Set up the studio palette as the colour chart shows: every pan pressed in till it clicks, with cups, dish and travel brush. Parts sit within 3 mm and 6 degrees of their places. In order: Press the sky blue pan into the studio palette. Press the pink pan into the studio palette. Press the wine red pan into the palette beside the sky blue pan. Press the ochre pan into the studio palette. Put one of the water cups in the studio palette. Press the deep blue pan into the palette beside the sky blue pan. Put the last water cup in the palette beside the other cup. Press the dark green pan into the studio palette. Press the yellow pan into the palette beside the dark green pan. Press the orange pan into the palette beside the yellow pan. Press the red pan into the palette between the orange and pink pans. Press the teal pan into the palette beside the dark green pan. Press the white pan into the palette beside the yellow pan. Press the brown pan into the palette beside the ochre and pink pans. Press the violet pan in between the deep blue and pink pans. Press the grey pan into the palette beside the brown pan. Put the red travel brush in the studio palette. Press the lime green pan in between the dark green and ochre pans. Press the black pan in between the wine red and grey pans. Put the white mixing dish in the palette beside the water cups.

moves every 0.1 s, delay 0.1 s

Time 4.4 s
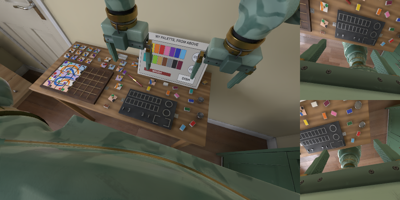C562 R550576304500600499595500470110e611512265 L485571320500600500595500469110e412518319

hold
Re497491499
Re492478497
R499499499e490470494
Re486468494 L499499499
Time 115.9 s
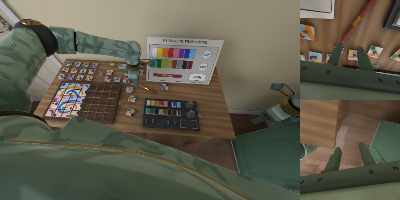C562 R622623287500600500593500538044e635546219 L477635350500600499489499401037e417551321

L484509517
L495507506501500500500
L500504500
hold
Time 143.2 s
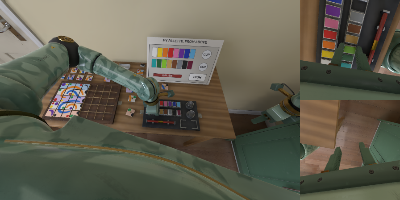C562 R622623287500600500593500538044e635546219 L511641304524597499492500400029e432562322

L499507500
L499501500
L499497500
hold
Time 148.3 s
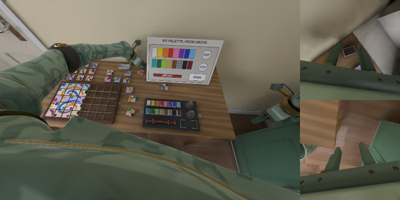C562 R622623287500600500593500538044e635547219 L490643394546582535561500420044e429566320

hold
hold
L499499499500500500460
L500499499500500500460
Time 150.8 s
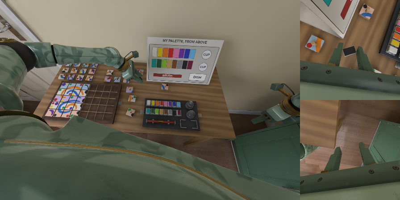C562 R622623287500600500593500538044e635546219 L490632349557582504507500400034e401557312

L554504464500523500500
L541509479500517500500e536510513
L523514490500509500500
L509515496500504500500
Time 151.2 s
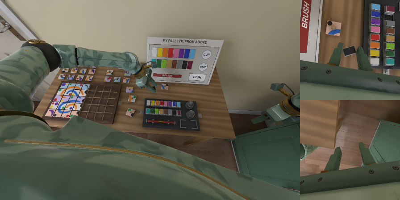C562 R622623287500600500593500538044e635546219 L510636335556582487477500403034e416563318

L502514498
L499512500
L499512500
L499510500
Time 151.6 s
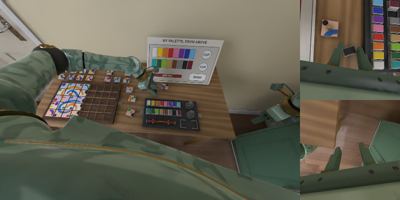C562 R622623287500600500593500538044e635546219 L511642335556582486476500403034e419566317

L500507500
L500504500
L500502500
hold
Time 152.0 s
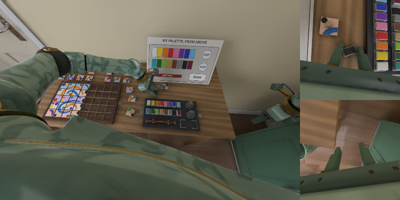C562 R622623287500600500593500538044e635546219 L511644335556582486476500403034e419567317

hold
L499501500500500500510
L499501500500500500509
hold
hold
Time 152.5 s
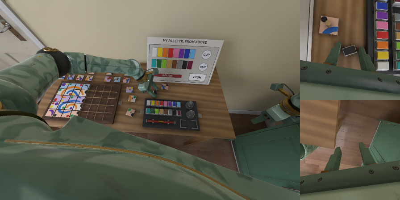C562 R622623287500600500593500538044e635546219 L510644335556582486476500403043e419568316

L500497500500498502500
L499492500500496505500
L499489500500492510500
L499488500499487516500
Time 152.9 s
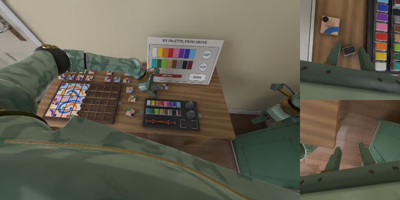C562 R622623287500600500593500538044e635546219 L510641335550586490482498402043e420564319

L500490500499484521494
L500493500500482524500
L500495500500481524500
L500497500500483522500
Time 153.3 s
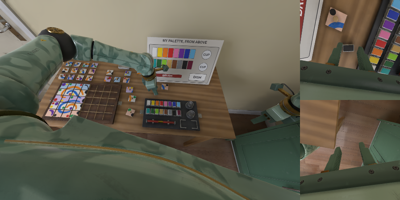C562 R622623287500600500593500538044e635546219 L510638335525597498506496400037e429556323

L500499500500486518500
L500500500500490513500
L500499499500494508500
L500499499500498504500
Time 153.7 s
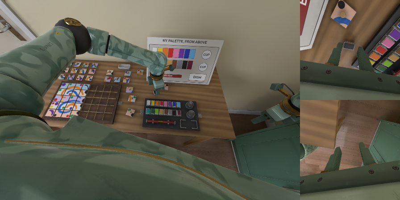C562 R622623287500600500593500538044e635546219 L510638336502600500525500403037e443551326

hold
hold
L498505500
L496511500500501500500
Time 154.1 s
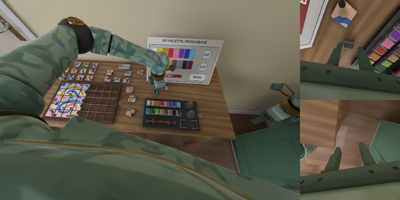C562 R622623287500600500593500538044e635546219 L510639335500600500526500403037e445551326

L497513500
L499511501
L500507500
L500504499
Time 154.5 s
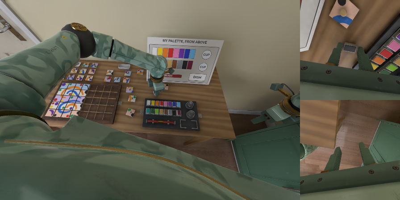C562 R622623287500600500593500538044e635546219 L509644336500600500525500403037e446554325

hold
L500500500
L500500500500500500463
Le502497501
hold
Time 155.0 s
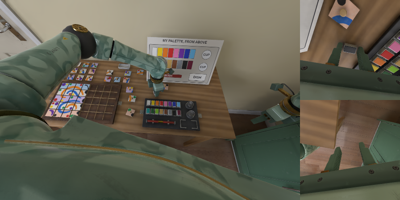C562 R622623287500600500593500538044e635547219 L509644336500600500525500403029e446555325

hold
L499498499
L500489500
L501480499
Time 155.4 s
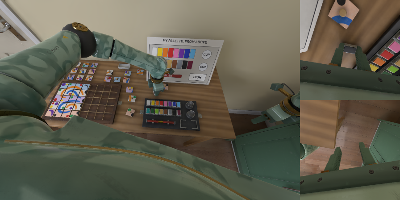C562 R622623287500600500593500538044e635546219 L509644335500600500525500403029e446554325

L505473492500502500500
L512472483500505500500
L521481472500508500500
L529492462500510500500
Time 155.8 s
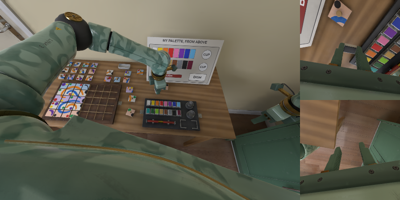C562 R622623287500600500593500538044e635546219 L513633331500600501520500402029e448547327

L533498456500512500500
L534500455499512500500
L532501457499512500500
L528502461500511500500
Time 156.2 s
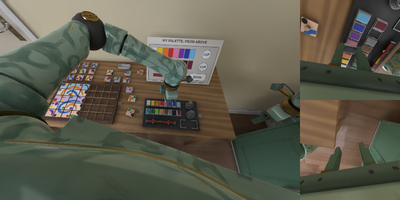C562 R622623287500600500593500538044e635546219 L527632312500600500503500400029e463548324

L520506472500507499500
L511509485500504499500
L504510494
L501508498
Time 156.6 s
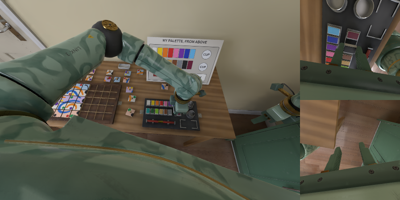C562 R622623287500600500593500538044e635546219 L534635302500600500493500400029e470552321

L500504500500500500500
L499501500
L499500500
hold
hold
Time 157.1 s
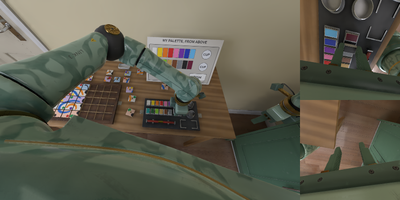C562 R622623287500600500593500538044e635546219 L534637302500600500493500400029e470553321

hold
L499506500
L499512500
L499513500
L499511500
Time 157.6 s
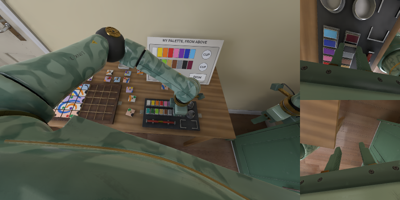C562 R622623287500600500593500538044e635546219 L534640302500600500493500400029e471555320

L500510500
L500509500
L500504500
L500498500
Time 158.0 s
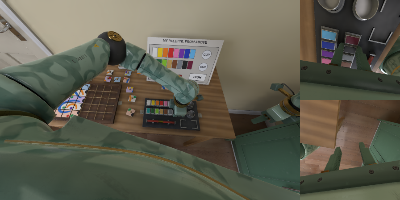C562 R622623287500600500593500538044e635547220 L535642303500600500493500400029e471556320

L500497500
hold
hold
hold
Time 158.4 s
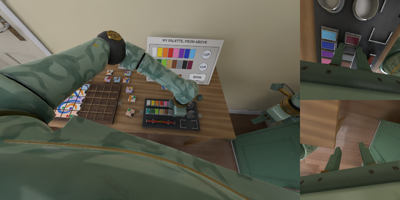C562 R622623287500600500593500538044e635546219 L534642302500600500493500400029e471556320

L500497500500500500510
L500497500500500500508
hold
hold
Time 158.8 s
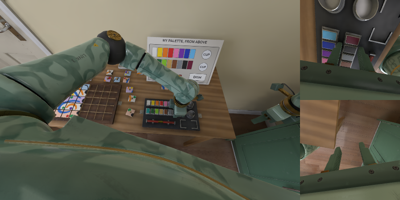C562 R622623287500600500593500538044e635546219 L534641302500600500493500400037e471556320

L499499499
L499494499
L498488501500499500500
L492483509500496499500
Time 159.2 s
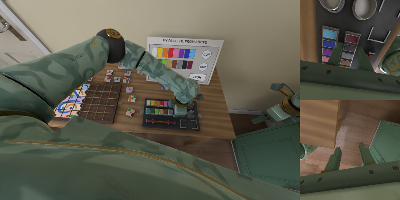C562 R622623287500600500593500538044e635546219 L534639302500600500493500400037e470555320

L484482518500491499540
L472488532500484499540
L462496543500478498540e456488512
L456500548500475498515
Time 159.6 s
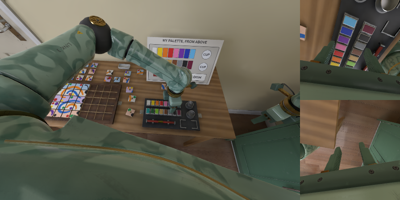C562 R622623287500600500593500538044e635546219 L523634315503600500516500401081e456548325

L454500549501475498500
L454500550501475498500
L455499550501475498500
L455499550501475499500
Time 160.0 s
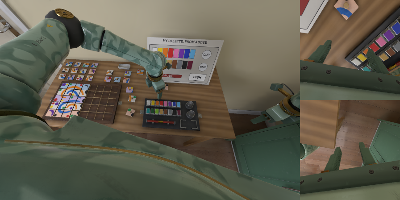C562 R622623287500600500593500538044e635547219 L503634337506600503552500414087e436546327

L454500550501475499500
L454500550502475499500
L454500551502475499500
L454500551502474499500
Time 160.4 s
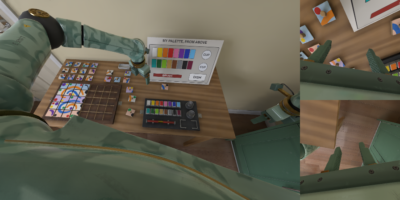C562 R622623287500600500593500538044e635547219 L483634359506600507580499440087e423546324

L454500550503474499500
L454500550503475499500e495501499
L456501549503476500500
L463503541503480500500
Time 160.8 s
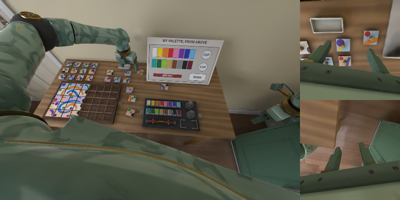C562 R622623287500600500593500538044e635546219 L464634381504599511597499474087e421547323

L472506530502485500500
L484507517502491500500
L495506506
hold
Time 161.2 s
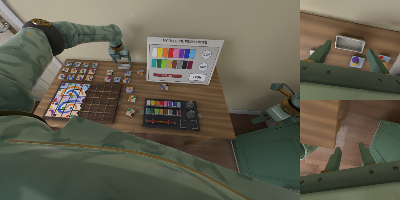C562 R622623287500600500593500538044e635546219 L455637389502599513599499489087e423551323

L501501500
L501500500
hold
L501500500
L501506499
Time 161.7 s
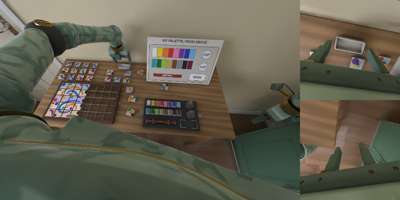C562 R622623287500600500593500538044e635546219 L456637389502599514599500489087e424552324

L501511499
L501513500
L500513500
L500509499
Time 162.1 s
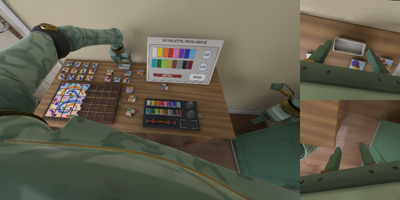C562 R622623287500600500593500538044e635546219 L456642389502599514599500489087e427556323

L500504500500499500460
L499501500500499500460
L499500500500500500460
L500500499500500500490
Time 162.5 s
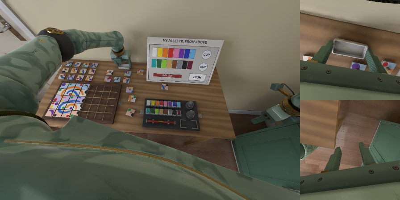C562 R622623287500600500593500538044e635546219 L456644389502599514599500489079e428556323

L500498499500500500490
L500490499500500500490
L501480498
L507473490
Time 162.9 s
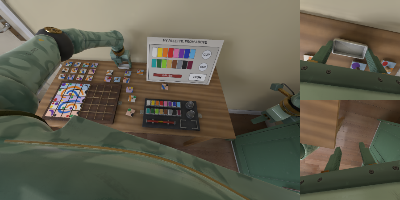C562 R622623287500600500593500538044e635546219 L456641389502599514599500489079e425553323

L513472479e480473500
L523481463
L532492450
L538498444
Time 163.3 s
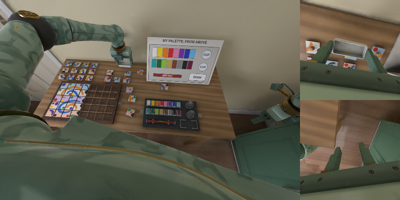C562 R622623287500600500593500538044e635546219 L462632381502599514599500489079e419545323

L541499443499499500500
L542500443
L543500444e522494507
L544500445
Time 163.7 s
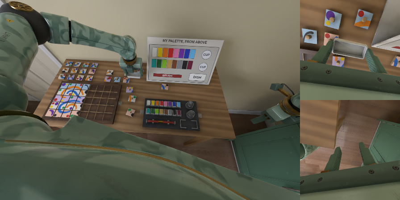C562 R622623287500600500593500538044e635547219 L481632354501599514600500491079e422541325

L546499447
L547500447499499500500
L547500448
L548500450
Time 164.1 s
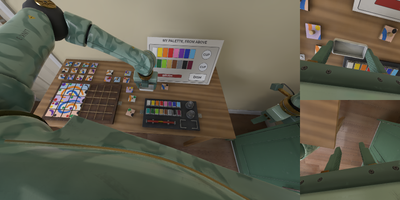C562 R622623287500600500593500538044e635546219 L501632331501599514600500492079e440541327

L549499451
L550499452
L551499453500499499500
L552499454
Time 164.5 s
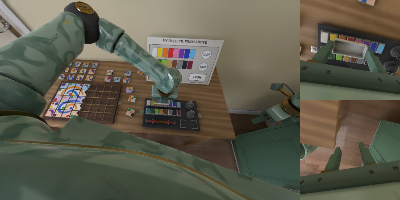C562 R622623287500600500593500538044e635546219 L522632310501599514600500492079e465544324

L552499456
L550500459
L545502464
L532507475
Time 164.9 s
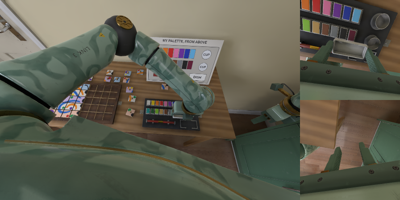C562 R622623287500600500593500538044e635546219 L544632292501599514600500493079e487547313

L518512486
L507512495500500499500e503518493
L501510499e497517497
L499506501e497510499
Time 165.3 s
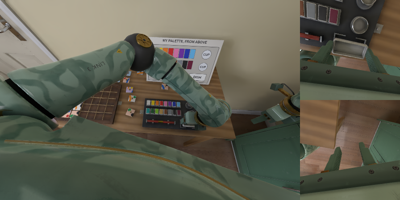C562 R622623287500600500593500538044e635546219 L552637286501599514600500493079e491554308

hold
hold
hold
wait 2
L499499501
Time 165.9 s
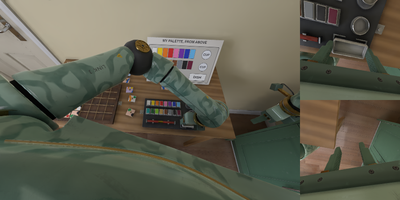C562 R622623287500600500593500538044e635547219 L551638286501599514600500493079e491555308

hold
hold
hold
L499503500
L498506501
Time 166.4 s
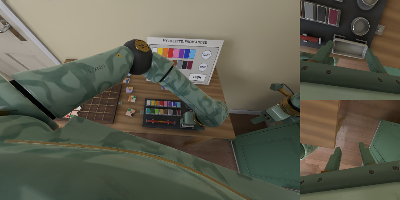C562 R622623287500600500593500538044e635547219 L551638287501599514600500493079e490555308

L498505502
L499503501
L500503500
L500504499
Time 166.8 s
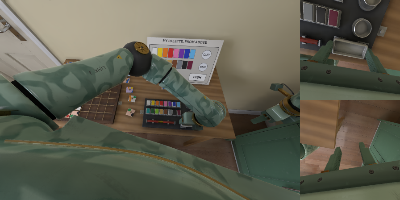C562 R622623287500600500593500538044e635547219 L551640287501599514600500493079e490556308

L500505499
L500506499
L500507499
hold
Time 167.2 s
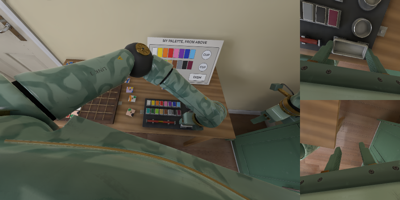C562 R622623287500600500593500538044e635547219 L551641287500599515600501493079e491557308

hold
L500504500
L501502501
L500501501
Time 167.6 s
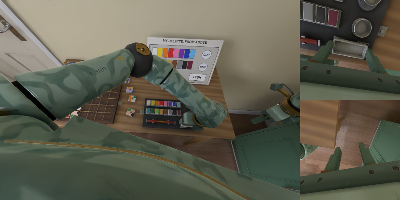C562 R622623287500600500593500538044e635547219 L551640287501599514600500493079e491556308

L498501501
L498501500
L498502498
L500502498
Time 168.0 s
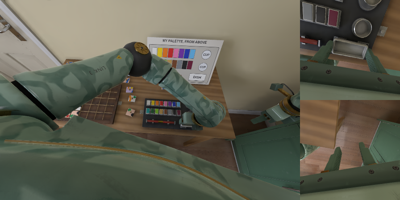C562 R622623287500600500593500538044e635547219 L551640287501599514600500493079e490556308

L502501498
L502501500
L501501501
L499502501
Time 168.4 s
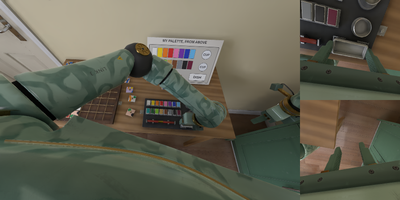C562 R622623287500600500593500538044e635547219 L551641287501599514600500493079e490557308

L498502500
L499502500
L499502500
L499502500
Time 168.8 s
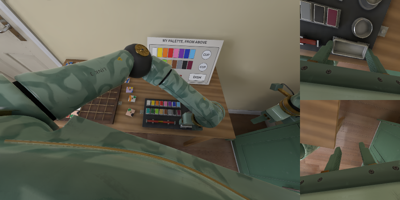C562 R622623287500600500593500538044e635547219 L551642287502599514600499493079e490557308

hold
hold
L499502500500500500510
L499502500500500500508
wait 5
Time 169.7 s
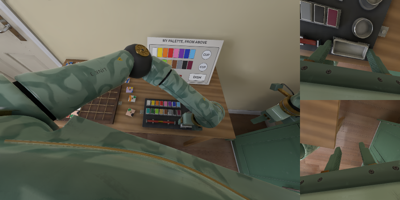C562 R622623287500600500593500538044e635547219 L551642287502599514600499493087e490558308

hold
L500492500
L500477500
L497460501
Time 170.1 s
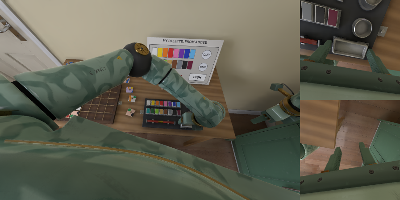C562 R622623287500600500593500538044e635547219 L551638287502599514600499493087e490555309

L491448503499500500500
L480450508498500501500
L463464516497500501500
L450480522497500501500
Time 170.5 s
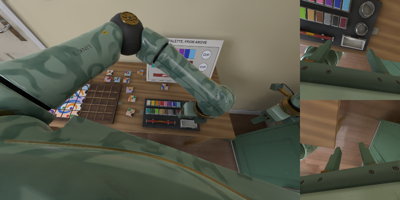C562 R622623287500600500593500538044e635547219 L542619291502599512600499493087e480540318

L444492524496500501500
L441499525496500501500
L441501525496500502500e435501516
L441501524496500502500
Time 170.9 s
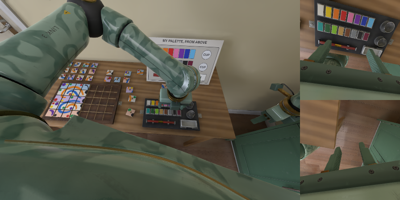C562 R622623287500600500593500538044e635546219 L518616302502600506600499492087e454537327

L441501525496500501500
L446500522496500501500
L456500517497500502500
L471501512498500502500
